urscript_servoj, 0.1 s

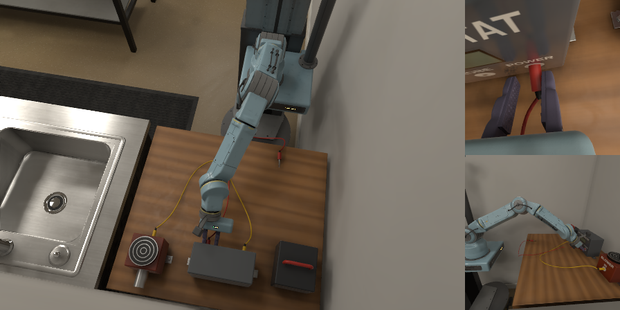R joints 0 57 -18 68 59 22 115, 840 -106 47, 73 -1 -69, 0 -100 1, 27. Torso joints 493. Base. Camera 1028 -11 1129, -42 -5 -90, -17 99 2
servoj([0.0040, 0.9884, -0.3177, 1.1795, 1.0337, 0.3872, 2.0002])
rq_move(158)
set_torso([0.493])
set_base([0.000, 0.000, 0.0000])

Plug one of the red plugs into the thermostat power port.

servoj([0.0068, 0.9665, -0.3098, 1.2052, 1.0374, 0.3826, 1.9878])
set_base([0.000, 0.000, 0.0001])
